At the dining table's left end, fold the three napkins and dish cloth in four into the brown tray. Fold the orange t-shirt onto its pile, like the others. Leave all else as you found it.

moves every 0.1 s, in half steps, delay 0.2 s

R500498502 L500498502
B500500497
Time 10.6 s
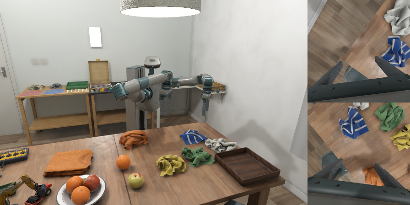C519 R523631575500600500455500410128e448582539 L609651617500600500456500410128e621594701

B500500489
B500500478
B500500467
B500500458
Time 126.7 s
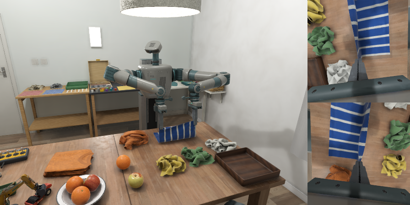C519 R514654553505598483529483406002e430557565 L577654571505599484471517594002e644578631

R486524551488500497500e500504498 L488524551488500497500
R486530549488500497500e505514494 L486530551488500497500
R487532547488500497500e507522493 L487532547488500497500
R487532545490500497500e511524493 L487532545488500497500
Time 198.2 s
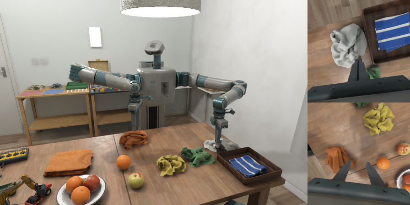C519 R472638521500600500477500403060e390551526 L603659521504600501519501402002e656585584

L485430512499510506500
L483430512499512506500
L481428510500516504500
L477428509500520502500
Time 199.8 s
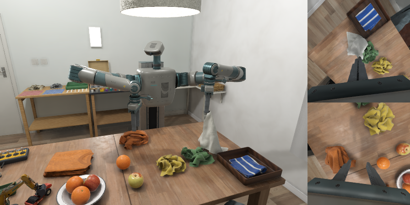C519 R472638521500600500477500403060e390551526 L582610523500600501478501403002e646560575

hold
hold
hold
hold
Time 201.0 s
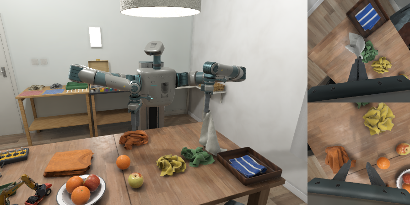C519 R472638521500600500477500403060e390551526 L582610523499600501478500403002e646560576

hold
hold
hold
hold
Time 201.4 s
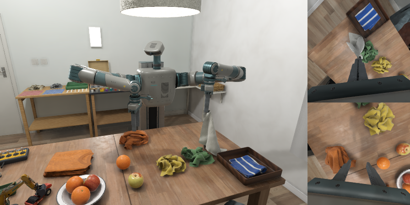C519 R472638521500600500477500403060e390551526 L582610523499600501478500403002e646560576

hold
hold
hold
hold
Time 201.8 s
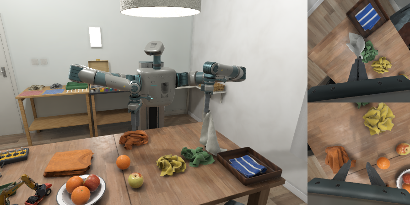C519 R472638521500600500477500403060e390551526 L582610523499600501478500403002e646560576

hold
hold
hold
hold
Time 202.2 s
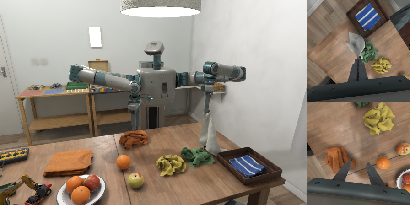C519 R472638521500600500477500403060e390551526 L582610523499600501478500403002e646560576

hold
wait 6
R500494502 L500494502
R500484502e502484498 L500482502e498482498
R500468502e502470498 L500468502e498466498
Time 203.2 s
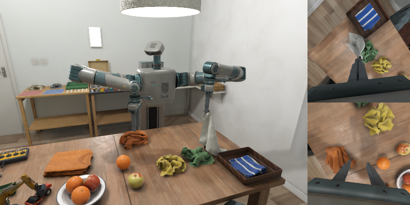C519 R472638521500600500477500403060e390551526 L582610523499600501478500403002e646560576

R500454502e502456496 L500454504e498454498
R500442504e502448498 L502442504500502500500e498448498
R502434502e502442500 L502434502e496442498
R502438502e502444500 L502438502e496446498
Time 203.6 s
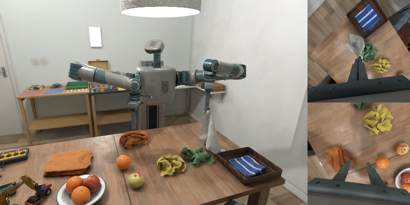C519 R472632521500600500477500403060e390544526 L582605523499600501478500403002e646553576

R500446502e502450498 L500446502e496452496
R500448502e502450498 L500448502e498452496
R500446502e502450496 L500446502e498450496
R500444502e502448498 L500444504e498448498
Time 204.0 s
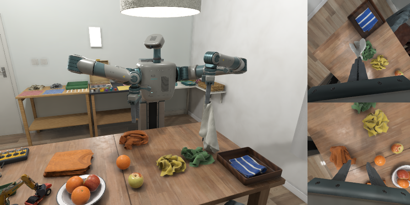C519 R472622521500600500477500403060e390534527 L582594522499600501477501403002e646543576

R500446502e502450498 L500446504e498450498
R500448502e502452498 L500450504e498452498
R502452502e504454496 L500452502e498454496
R502452502e504454496 L500452502e498454496
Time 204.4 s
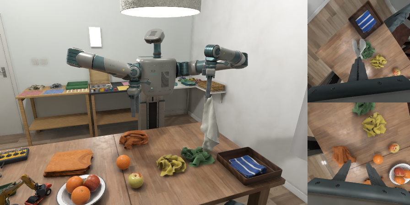C519 R472613521500600500477500403060e390525527 L582585523499600501477501403002e646534576

R502452502e504454496 L500452502e498454496
R500454504e502454496 L502454502e498456496
R500464504e505458494 L502462502e500460496
R500478504
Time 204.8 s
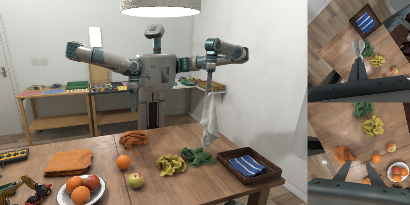C519 R472604520500600500477500403060e390517527 L582577522499600501477501403002e646525576

L500490504
hold
hold
hold
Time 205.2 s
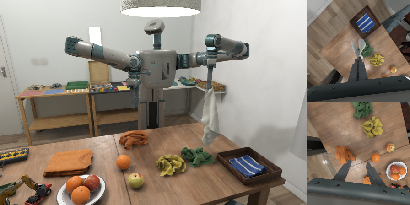C519 R472601521500600500477500403060e390514526 L582573523499600501477501403002e646522576

R500496502
hold
hold
hold
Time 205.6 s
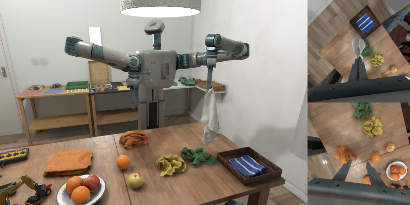C519 R472601521500600500477500403060e390514526 L582573523499600501477500403002e646522576

hold
B494500500
B481500500
L499496508 B467501501
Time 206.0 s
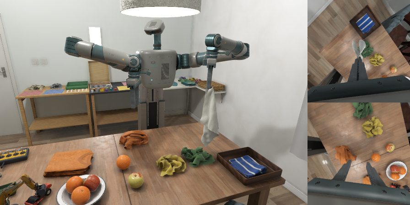C519 R472601521500600500477500403060e390513527 L582573523499600501477501403002e646522576

B456501501
B447501500
B442502500
B440502501
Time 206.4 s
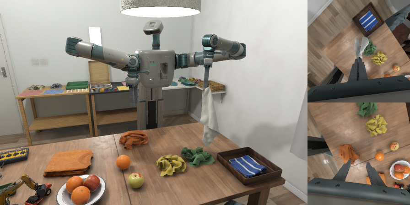C519 R468601536500600500477500403060e384513545 L578573538499600501477501403002e641522595

B443501501
B448501501
B457501501
B467501501
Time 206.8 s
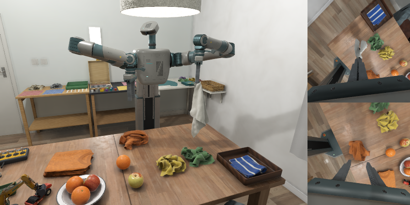C519 R462601561500600500478500403060e379514568 L571573563499600500477500403002e635522619

B480501500
hold
hold
hold
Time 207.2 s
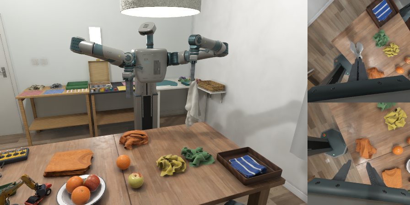C519 R458600573500600500478500403060e376514578 L568572576500600500477500403002e632522628

hold
hold
hold
hold
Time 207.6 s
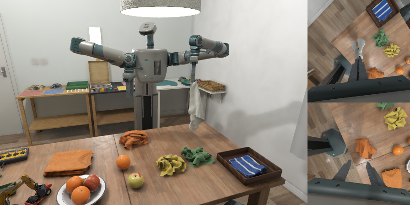C519 R459601571500600501478500403060e376513578 L569573574499600501477501403002e632522628

hold
hold
hold
hold
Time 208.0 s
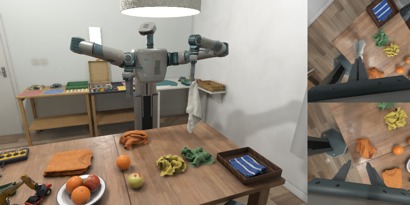C519 R459601572500600500478500403060e376514578 L568573575499600501477501403002e632522628

hold
hold
hold
hold
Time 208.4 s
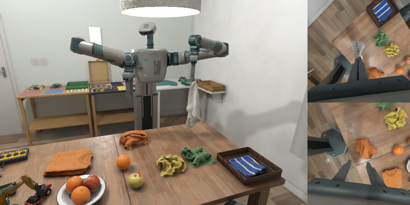C519 R459601572500600500478500403060e376513578 L568573575499600501477500403002e632522628

hold
hold
hold
hold
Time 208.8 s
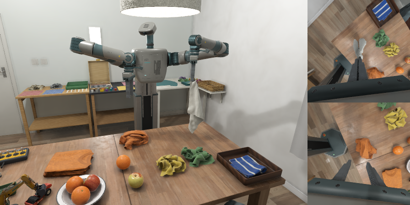C519 R459601572500600500478500403060e376513578 L568573575499600501477501403002e632522628

hold
hold
hold
hold
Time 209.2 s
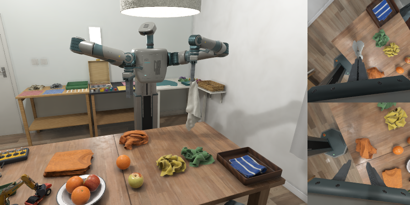C519 R459601572500600500478500403060e376513578 L568573575499600501477500403002e632522628

hold
hold
hold
hold
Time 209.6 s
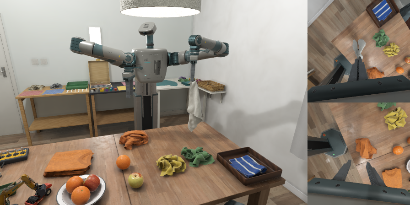C519 R459601572500600500478500403060e376513578 L568573575499600501477501403002e632522628

hold
hold
hold
hold
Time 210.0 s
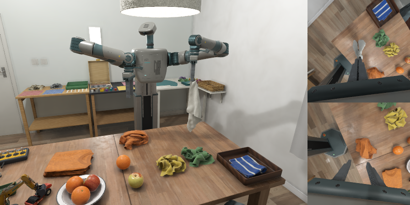C519 R459601572500600500478500403060e376513578 L568573575499600501477501403002e632522628

hold
hold
hold
hold
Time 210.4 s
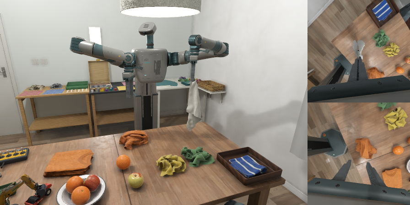C519 R459601572500600500478500403060e376513578 L568573575499600501477501403002e632522628

hold
hold
hold
hold
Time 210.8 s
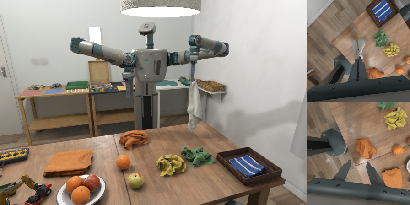C519 R459601572500600500478500403060e376513578 L568573575499600501477501403002e632522628

hold
hold
hold
hold
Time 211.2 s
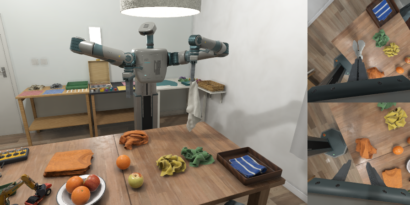C519 R459601572500600500478500403060e376513578 L568573575499600501477501403002e632522628

hold
hold
hold
hold
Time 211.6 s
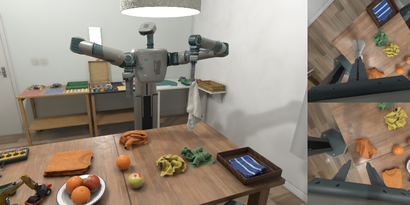C519 R459601572500600500478500403060e376513578 L568573575499600501477501403002e632522628

hold
hold
R520508498501496492500 L496498504
R539520494500490484500 L490498503
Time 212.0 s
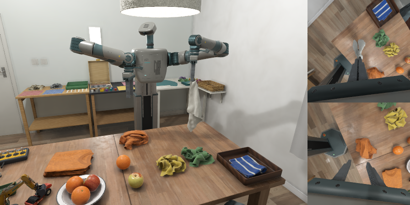C519 R459601572500600500478500403060e376513578 L568573575499600501477501403002e632522628

R553528494501486476500 L486496502
R555528492501486474503 L486496502
R555528492501486474500 L485496504
R555526492501486474500 L485496504
